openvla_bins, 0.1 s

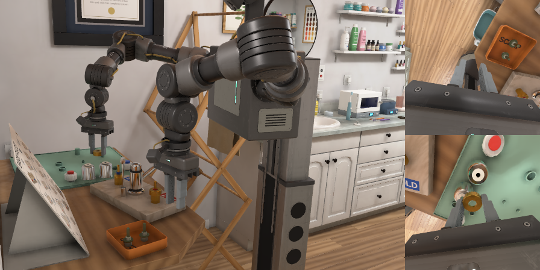R -395 61 1524, -4 97 24, -97 -10 24, 36. L -65 157 965, -3 97 24, -71 -19 68, 28. Base. Camera 550, 3 -97 -24

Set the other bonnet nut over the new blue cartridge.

139 127 113 129 116 124 60 128 128 128 128 128 128 66 128 128 128
